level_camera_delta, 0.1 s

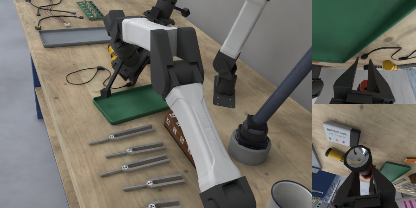R 49 458 1085, -30 95 -11, 80 19 -57, 32. L -28 544 945, 27 75 61, -81 -16 56, 29. Camera 567, 6 55 83, 99 -10 0

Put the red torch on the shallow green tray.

R500500497500502500490 L496477477498495499502
